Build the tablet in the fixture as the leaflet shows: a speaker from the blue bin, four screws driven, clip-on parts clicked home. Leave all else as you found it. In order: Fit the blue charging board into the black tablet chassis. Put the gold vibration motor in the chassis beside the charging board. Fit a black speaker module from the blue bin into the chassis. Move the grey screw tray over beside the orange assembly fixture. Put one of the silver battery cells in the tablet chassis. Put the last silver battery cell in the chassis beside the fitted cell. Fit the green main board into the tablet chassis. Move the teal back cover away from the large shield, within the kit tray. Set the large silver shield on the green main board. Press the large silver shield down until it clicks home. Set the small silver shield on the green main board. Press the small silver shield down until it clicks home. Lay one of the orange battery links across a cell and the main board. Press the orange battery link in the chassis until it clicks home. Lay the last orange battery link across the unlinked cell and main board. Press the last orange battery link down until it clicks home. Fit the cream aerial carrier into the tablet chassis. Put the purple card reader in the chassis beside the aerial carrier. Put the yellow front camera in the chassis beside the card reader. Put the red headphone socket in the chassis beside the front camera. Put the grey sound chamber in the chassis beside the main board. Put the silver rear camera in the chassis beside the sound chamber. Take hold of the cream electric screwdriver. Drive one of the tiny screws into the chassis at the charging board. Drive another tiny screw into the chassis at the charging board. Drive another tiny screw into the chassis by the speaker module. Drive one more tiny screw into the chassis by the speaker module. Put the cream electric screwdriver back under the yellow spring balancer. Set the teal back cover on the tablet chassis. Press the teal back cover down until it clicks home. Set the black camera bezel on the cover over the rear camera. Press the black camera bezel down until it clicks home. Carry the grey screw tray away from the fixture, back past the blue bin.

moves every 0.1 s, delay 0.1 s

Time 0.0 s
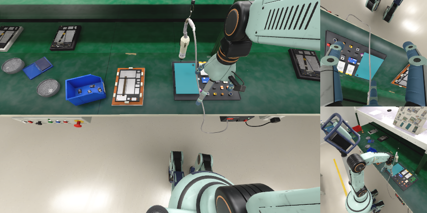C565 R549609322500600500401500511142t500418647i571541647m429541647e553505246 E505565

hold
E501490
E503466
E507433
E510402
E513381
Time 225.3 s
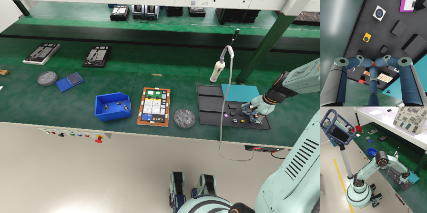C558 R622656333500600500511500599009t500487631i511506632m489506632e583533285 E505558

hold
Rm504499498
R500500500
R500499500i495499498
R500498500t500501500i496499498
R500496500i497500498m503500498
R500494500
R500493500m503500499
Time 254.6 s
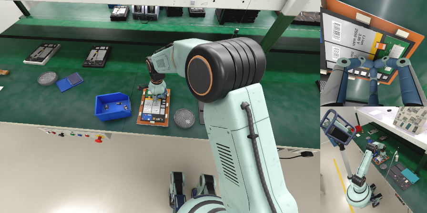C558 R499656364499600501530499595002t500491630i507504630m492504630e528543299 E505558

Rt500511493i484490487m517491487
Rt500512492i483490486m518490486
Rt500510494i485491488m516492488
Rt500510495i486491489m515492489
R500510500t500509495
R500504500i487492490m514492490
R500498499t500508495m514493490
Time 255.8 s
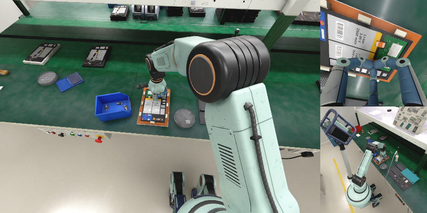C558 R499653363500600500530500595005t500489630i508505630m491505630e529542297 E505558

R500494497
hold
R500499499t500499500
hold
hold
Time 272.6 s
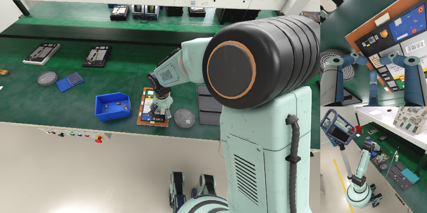C558 R508654340509600499459504591032t500476632i521512632m479512632e532530287 E505558

R498493500500500504500
R497491501501500506500
R497491501501500506500t500499500
R498494500500500504500
R498497500500500502500
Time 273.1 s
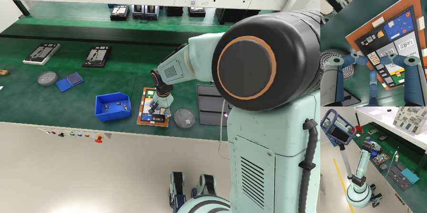C558 R506650341501600500459500591032t500476632i521512632m479512632e534528285 E505558

R499499500
hold
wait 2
R504487497t500498500i503502500m498502500
R510474492
R520465482t500498500
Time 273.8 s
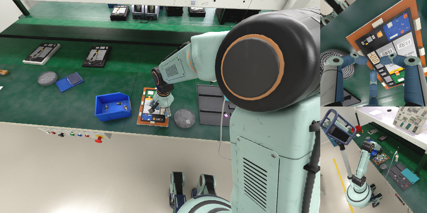C558 R507648340500600500459500591033t500475632i521512632m478512632e535526283 E505558

R529461474m499500500
R535459470
R536460469
R537460469
R537461470
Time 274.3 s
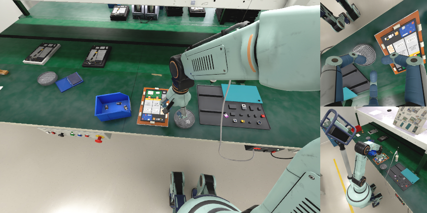C558 R522627326499600501459499591038t500473632i523514632m477513632e547512261 E505558

R541465471
R547470472
R553479476
R557487480
R561494484
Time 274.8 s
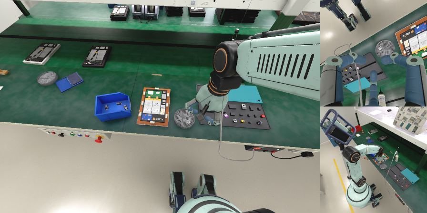C558 R545610311499600501459499591038t500473632i523514632m477513632e554505235 E505558

R561499486
R563501487
R562503490
R558513500499501498500
R552525511
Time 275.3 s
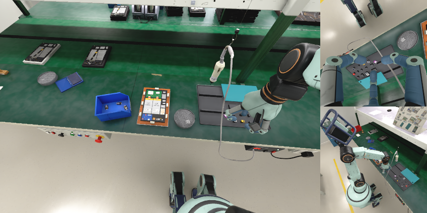C558 R577609303498600501459499591038t500473632i523514632m477513632e549505232 E505558

R535536525
R519543535
R509547540
R505548543
R504548543
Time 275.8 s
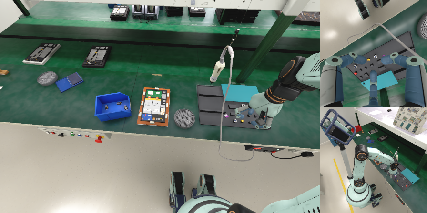C558 R594628316499600499460500591038t500473632i523514632m477513632e561511258 E505558

R502545540
R495536530
R489526520
R489515509
R492509502
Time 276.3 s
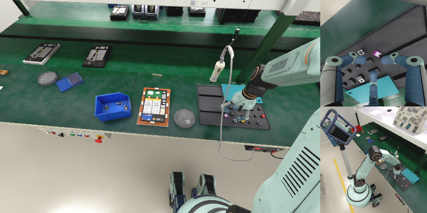C558 R593648334500600499460501591038t500473632i523514632m477513632e568523279 E505558

R495505500
hold
hold
hold
hold
R500503500500505500500t500504500i496498500m504498500
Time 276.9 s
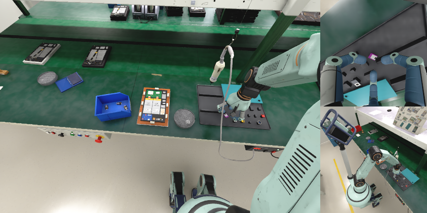C558 R591651334500600500460500592038t500473632i523514632m477513632e567524281 E505558

R499507500500510500500
R499509500500507500500t500501500i500500501m501500500
R500510500t500502499i498498499m503499499
R500510500t500501500i499499500m501499500
R500510500i497498499m503498499
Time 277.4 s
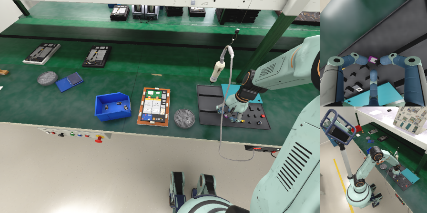C558 R591655334500600500468500595031t500477632i521512632m480512632e568526283 E505558

R500509500t500499500i500500501m500500501
R500508500t500501499i497499499m502499499
R500506500t500501501i500500501m499501501
R500505500
Rt500500501
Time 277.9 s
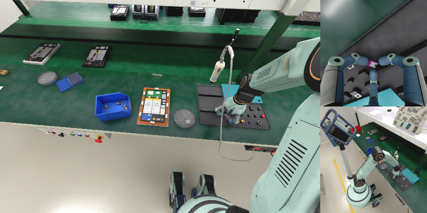C558 R591659334500600500468500595027t500478632i519511632m481511632e569528285 E505558

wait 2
Rt500505500i496498500m504497500
hold
Ri496498500
Rt500504500i496498500m504498500
Rt500499500i496498500m500501500
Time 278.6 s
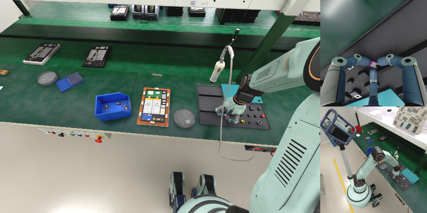C558 R591659334500600500468500595020t500483632i516509632m484509632e569528286 E505558

Rt500500499i498499499m502499499
Rt500502498i496498497m505498497
Ri496498497
Rm505497497
hold
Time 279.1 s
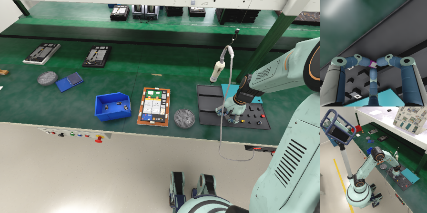C558 R591659334500600500468500595018t500483632i514508632m485508632e569528286 E505558

hold
R500500500m505498498
hold
R500499500
R500498500
R500496500
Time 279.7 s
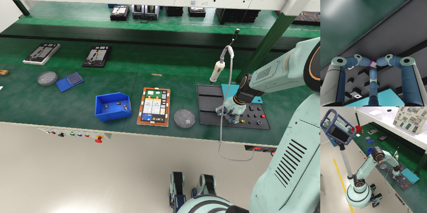C558 R591659334500600500468500595018t500483632i514508632m485508632e569528285 E505558

R500495500
R500494500i496498498
R500492500
R500490500
R500489500
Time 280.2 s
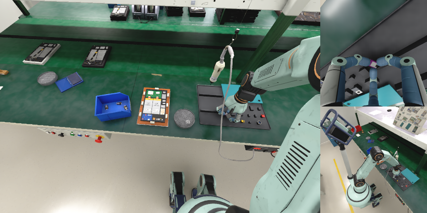C558 R591655334500600500468500595018t500483632i514508632m485508632e568527284 E505558

R500493500
hold
hold
hold
hold
R506490500
